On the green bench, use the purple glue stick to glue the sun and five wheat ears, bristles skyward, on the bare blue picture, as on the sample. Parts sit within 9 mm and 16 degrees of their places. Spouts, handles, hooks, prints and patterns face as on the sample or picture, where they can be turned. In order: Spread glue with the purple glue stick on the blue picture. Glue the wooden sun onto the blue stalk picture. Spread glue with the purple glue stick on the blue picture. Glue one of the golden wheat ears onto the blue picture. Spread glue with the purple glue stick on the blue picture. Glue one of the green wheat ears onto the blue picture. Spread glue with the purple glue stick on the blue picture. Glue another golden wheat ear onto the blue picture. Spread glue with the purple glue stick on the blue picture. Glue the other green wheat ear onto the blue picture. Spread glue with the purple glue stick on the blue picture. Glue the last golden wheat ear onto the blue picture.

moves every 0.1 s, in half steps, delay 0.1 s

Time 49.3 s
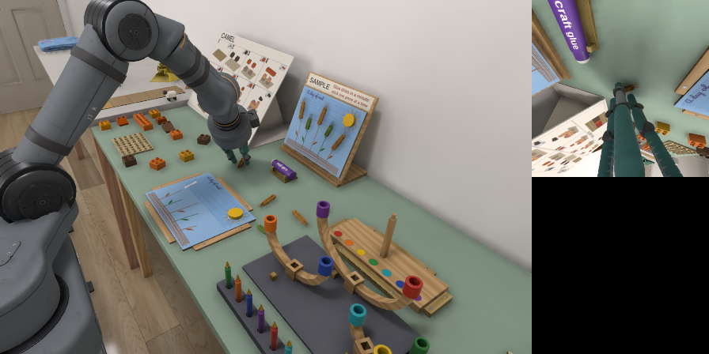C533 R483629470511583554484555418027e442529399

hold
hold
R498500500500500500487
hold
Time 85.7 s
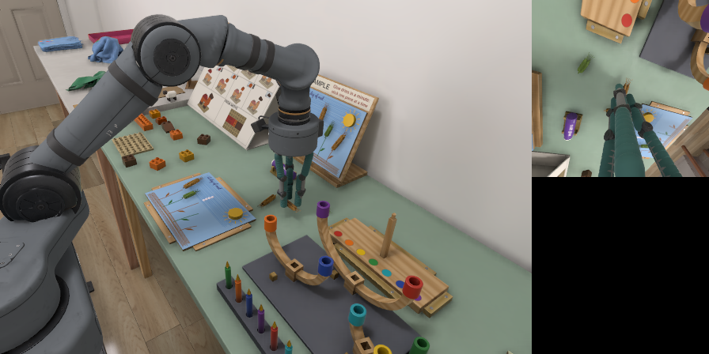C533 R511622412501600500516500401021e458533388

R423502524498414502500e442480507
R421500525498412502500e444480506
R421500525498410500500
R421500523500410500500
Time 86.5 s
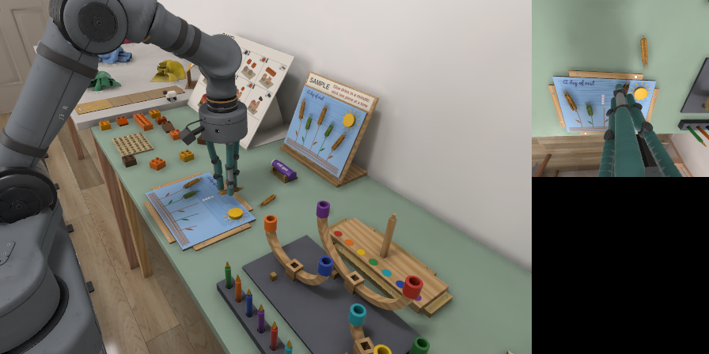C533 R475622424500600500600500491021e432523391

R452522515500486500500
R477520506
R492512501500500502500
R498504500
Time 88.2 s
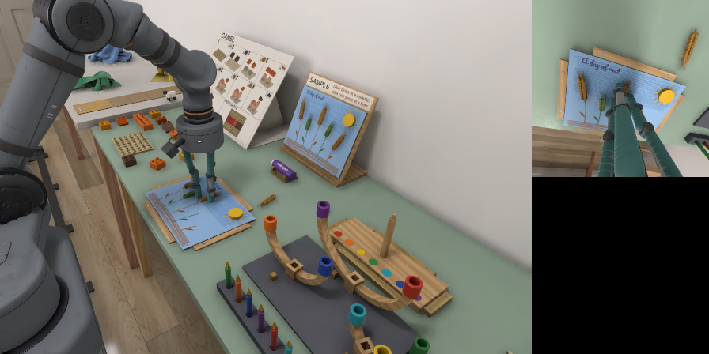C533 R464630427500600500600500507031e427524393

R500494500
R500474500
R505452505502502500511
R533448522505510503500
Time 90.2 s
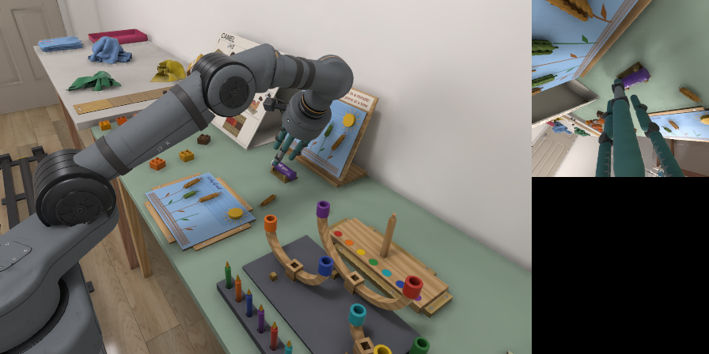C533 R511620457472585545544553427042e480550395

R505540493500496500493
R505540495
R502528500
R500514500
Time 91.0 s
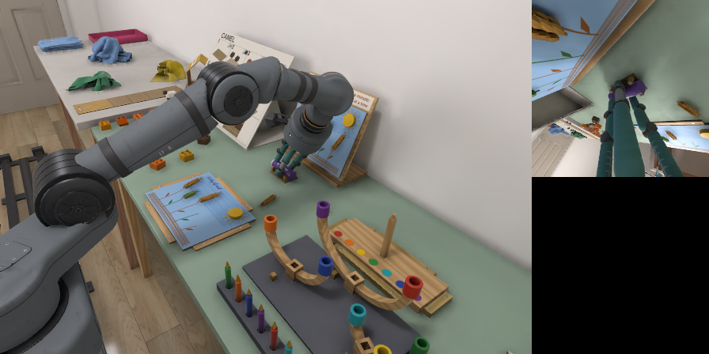C533 R512628456472585545545553428035e482554395

hold
R500500500500500500487
hold
hold
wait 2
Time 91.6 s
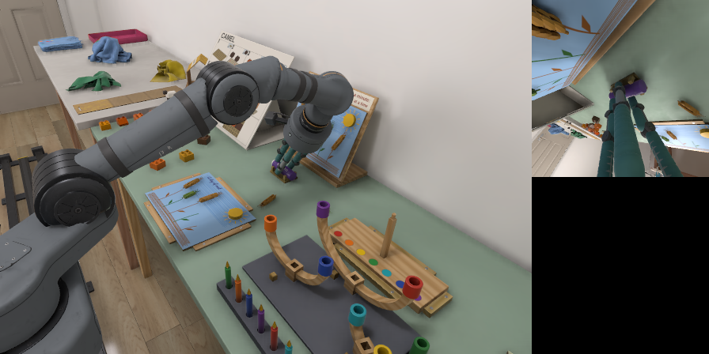C533 R512628456471585545545553428029e482554395

hold
R500502500500500498492
hold
R500486500
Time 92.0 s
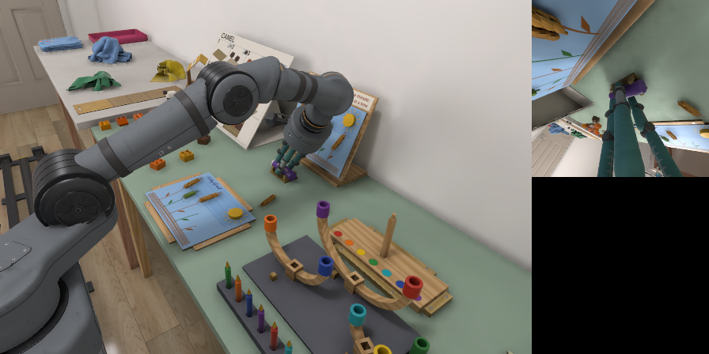C533 R512628456472585545546553429028e482553395

R498460498e496486499
R480448477495498495500e464458492
R449458444487496482500e410422486
R425472426474492468500
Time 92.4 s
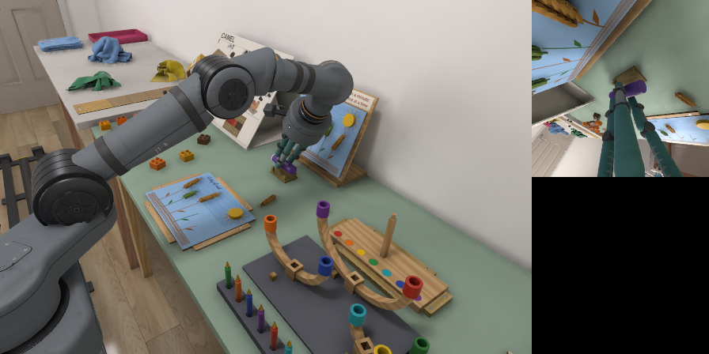C533 R511621454473586544547551428028e478549394

R421480427461488456500
R427486434454486452500
R429486438450486452500
R428486440449486455500
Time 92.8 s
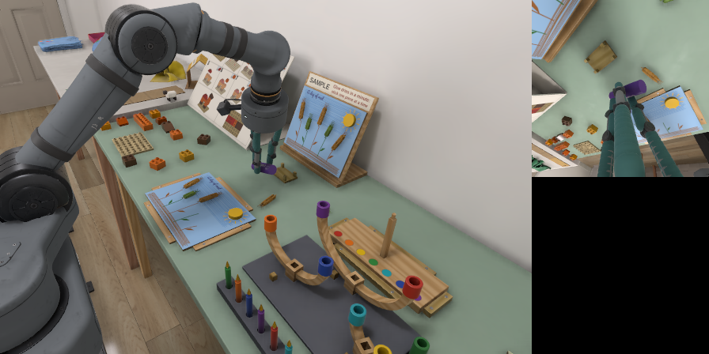C533 R493616437503599517564511424028e439527393

R427488444447486457500
R427494446447486457500
R427502448446488459500
R429508448448490463500
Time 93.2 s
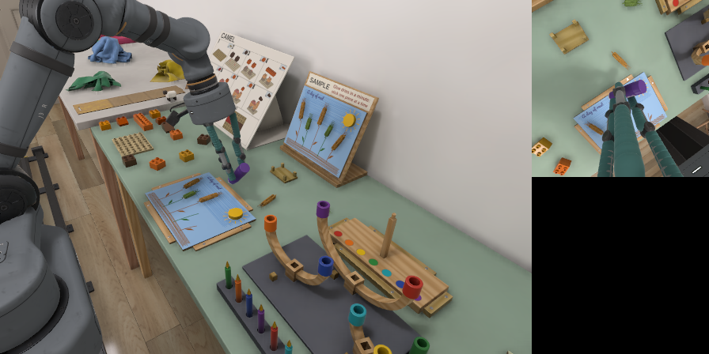C533 R479614426531594486568468434028e419524394

R434518449456492470500
R443520456470494479500
R463518466484498491500e478500510
R481512477
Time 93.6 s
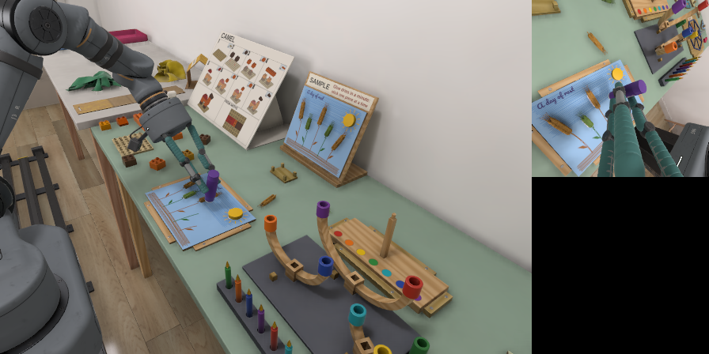C533 R464617415554575462560434455028e403526400

R494506491
hold
hold
hold
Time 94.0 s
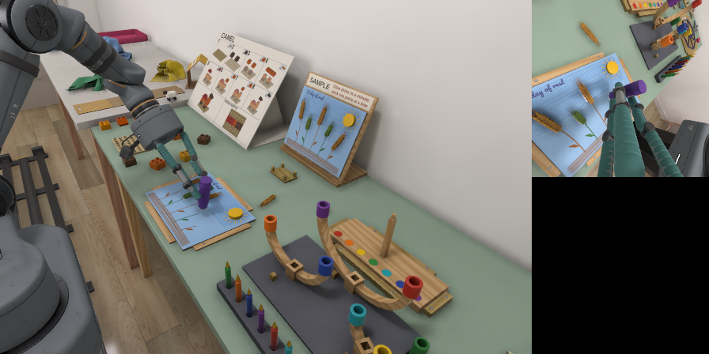C533 R462618413553575461560434456028e403526399

R498512500
R496522503
R503520504
R509512504
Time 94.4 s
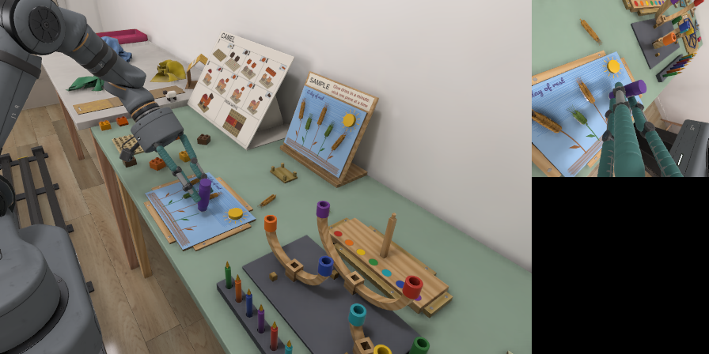C533 R462620413553575460560434456028e404527401

R518506507
R525506512
R527506511
R524506510
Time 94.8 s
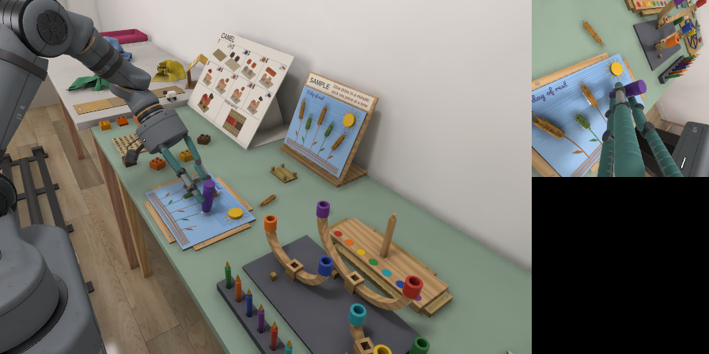C533 R465621414553575460560434456028e406529403

R518506507
hold
hold
R510482508
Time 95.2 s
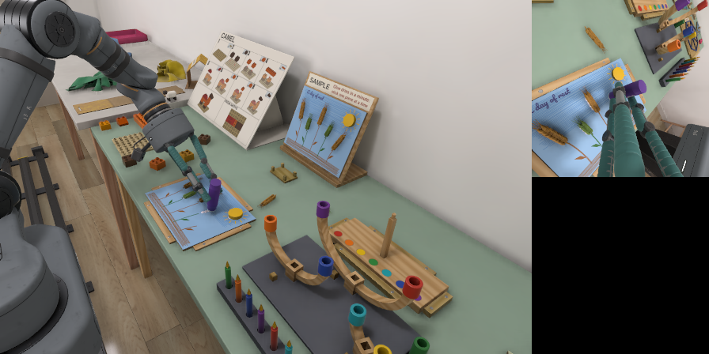C533 R467621415553575460560434456028e408529403

R517460517504498501500
R537458536516502509500
R559472556530506519500
R568488559540510531500
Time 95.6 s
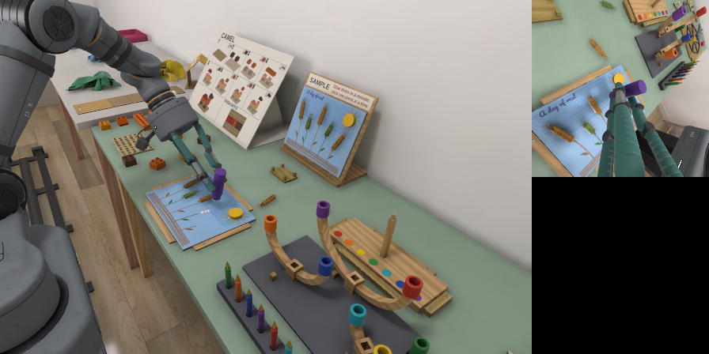C533 R471615420551578464562438452028e410526401

R566496549549510536500
R564500547552510537500
R562502548550512540500
R562506551548512542500
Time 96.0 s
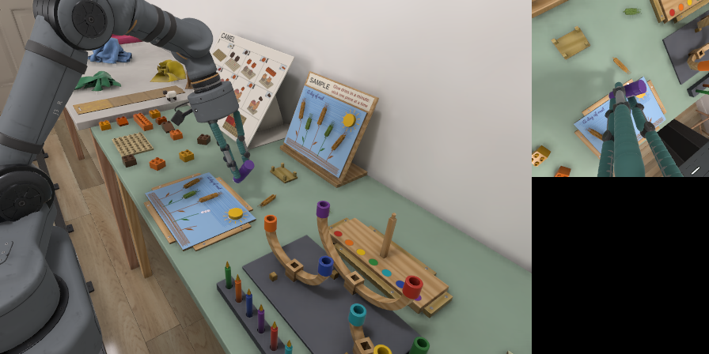C533 R486614431527596489568474432028e428524397

R560508552549512544500
R559508554547514544500
R559508556543514545500
R559508564539510544500
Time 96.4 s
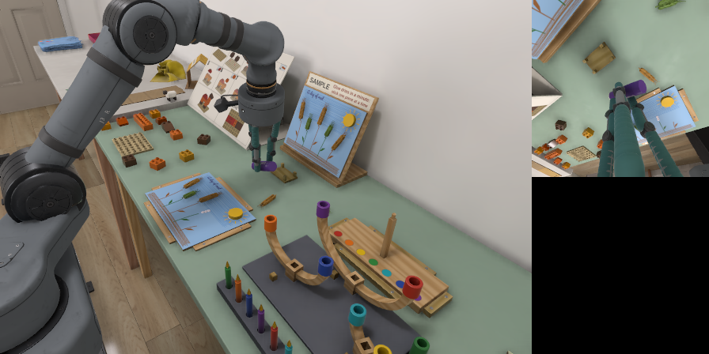C533 R499615442495598521561520424028e454530394

R559508566536508538500
R544518553523506524500
R527528534512504510500e542560508
R510534521e512538510
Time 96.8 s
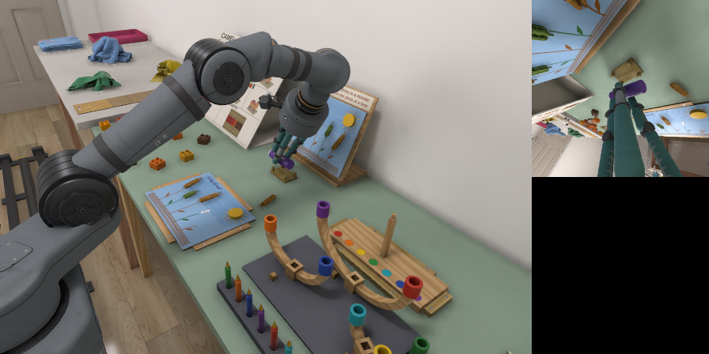C533 R511618454472586543547551428028e480546394

R501538508
R500534500
R500526498
R500512500
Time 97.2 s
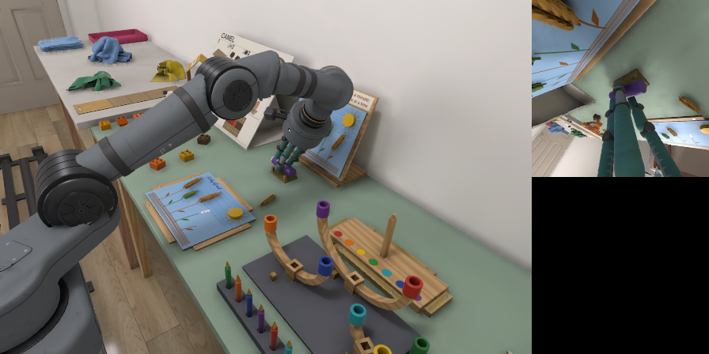C533 R512626456472585545546553429028e482552395

hold
hold
R498500500500500500510
hold
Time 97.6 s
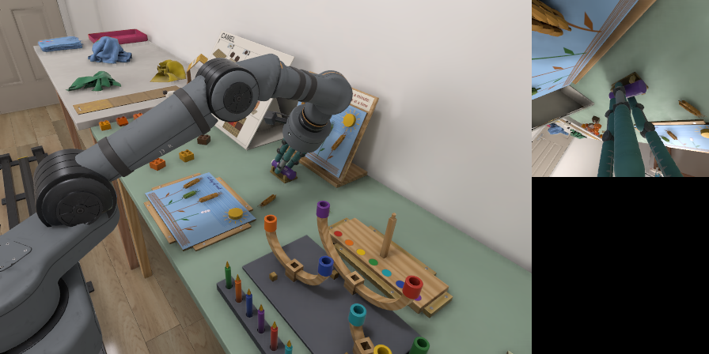C533 R512627456472585545546553429028e482552395

hold
hold
R502496500
R500474500
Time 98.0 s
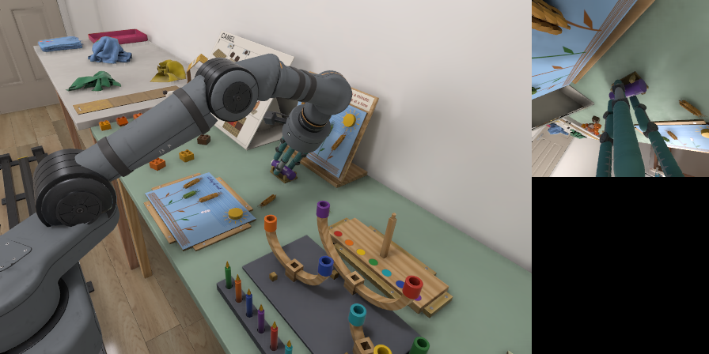C533 R512627456472585545546553429038e482552395

R503452495500500500489
R518448468500504500500
R539458436500510500500
R553482413500520502500
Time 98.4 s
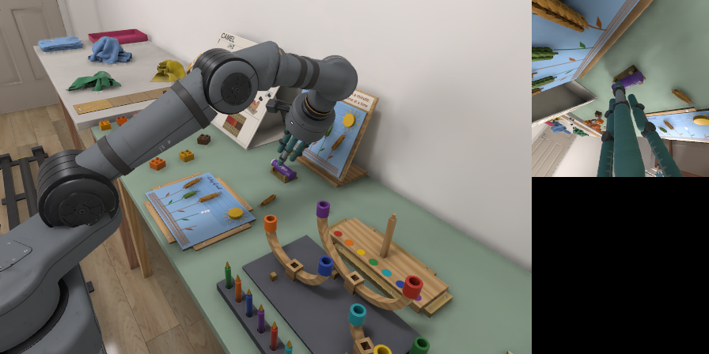C533 R515618452473585545544553428027e482548393

R561504399500528502500
R562514395502530502500
R562516397502530502500e513500439
R555520411502526502500
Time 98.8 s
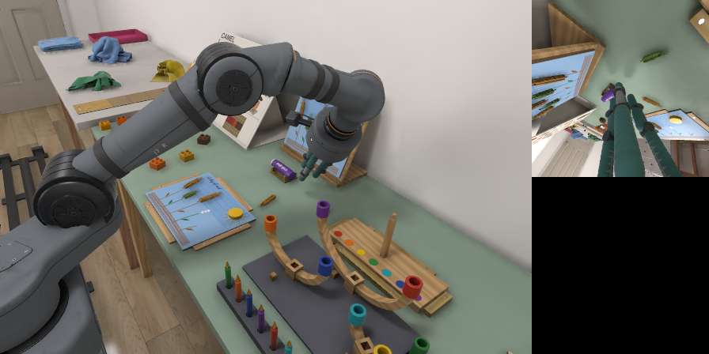C533 R528619430482584552528554421027e484542379

R545524426502520502500
R531522449500510500500
R518516468500504500500
R508508488
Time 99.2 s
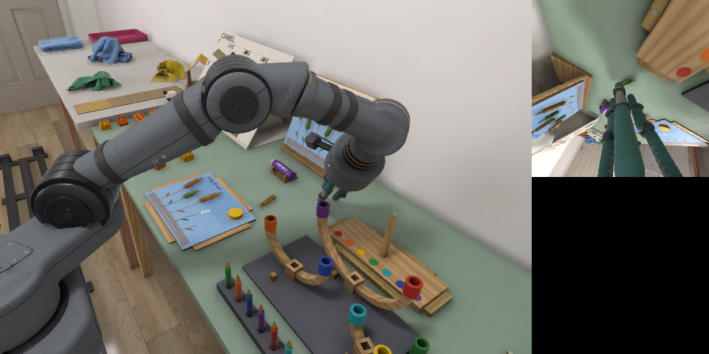C533 R536623415488583555518556419027e488544369

R502502498
hold
hold
R494514513500502500500
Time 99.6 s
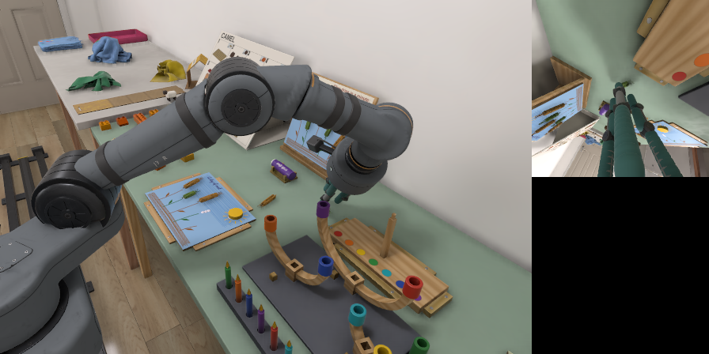C533 R537624414488583555517556419027e489545368

R490528524500504500500
R492528524
R497520515
R499512504
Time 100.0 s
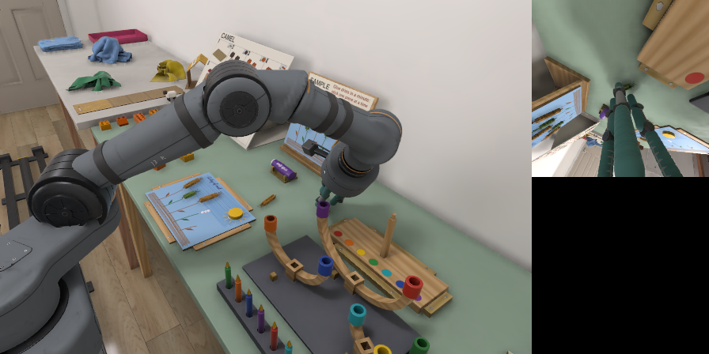C533 R535629419489583555516556419027e488547371

hold
hold
hold
R500500500500500500487
hold
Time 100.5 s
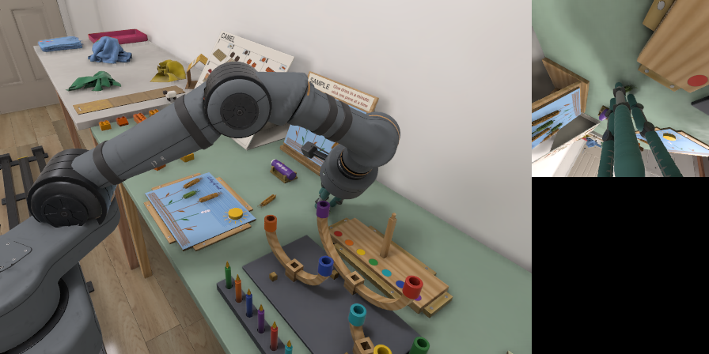C533 R535630419489583555516556419027e488547371

hold
hold
hold
hold
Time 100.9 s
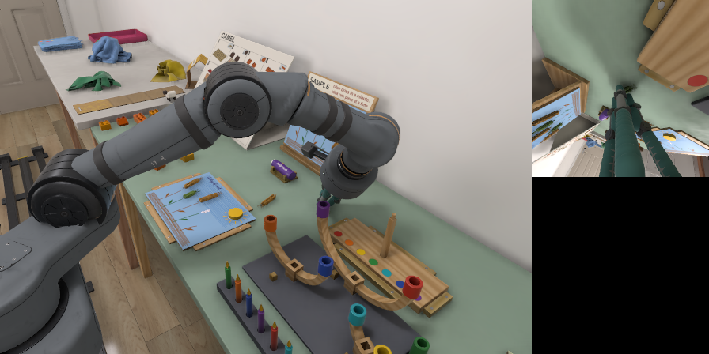C533 R535630419489583555516556419016e488547371

R498484500
R496460501
R471452497500490500500
R428464495500470500500
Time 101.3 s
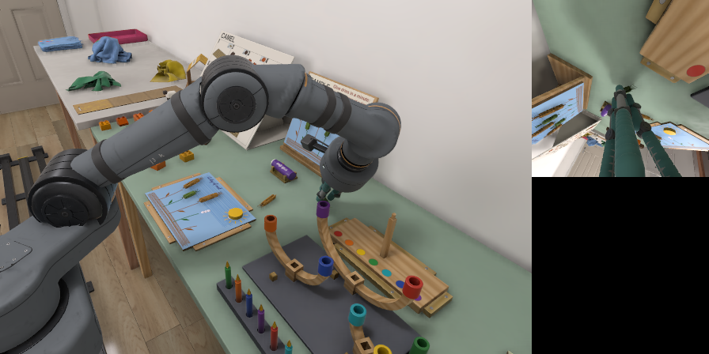C533 R533623419488583555518556419016e485543371

R406480495498450500500
R406492495498432500500
R413500494500422502500
R417502493500418502500
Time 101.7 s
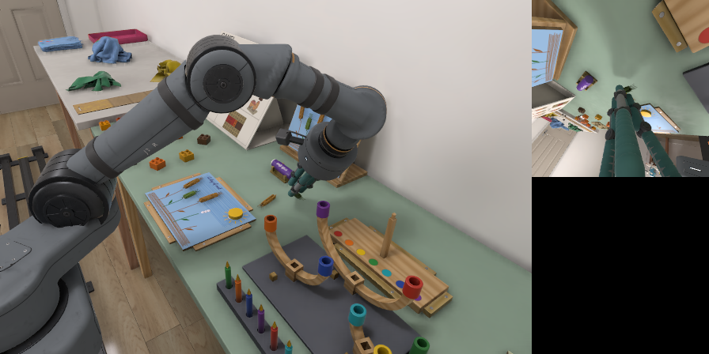C533 R513620418465583543553555436016e483539374

R417502493498418502500
R415502493498418502500
R415502493498418502500
R415502493498418500500
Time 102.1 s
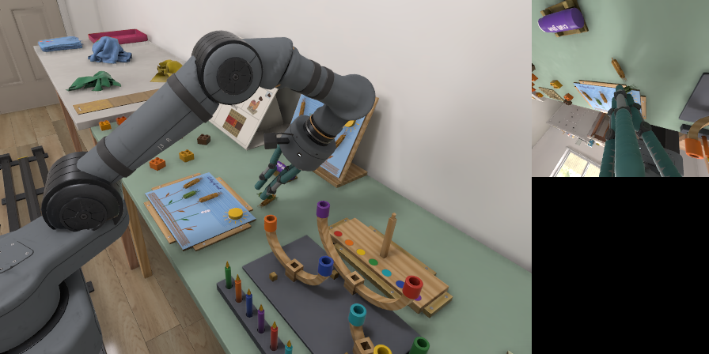C533 R497620416448583519578555472016e484539381

R415502491500420500500e456496559
R413500492500420502500
R411504492498432502500
R411514494498454500500
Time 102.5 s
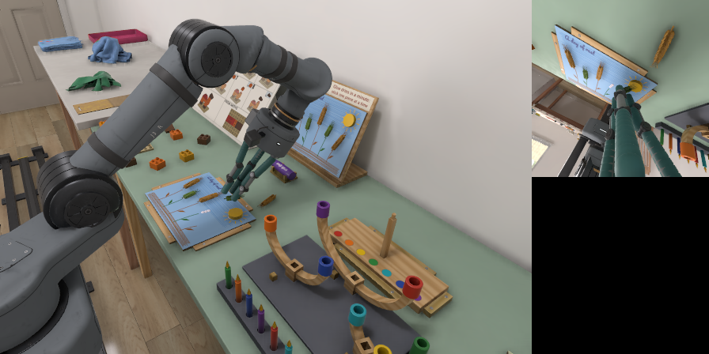C533 R476620415447583484579556525016e471535395

R428518495498476500500
R457520496498490500500
R483518497
R494510501
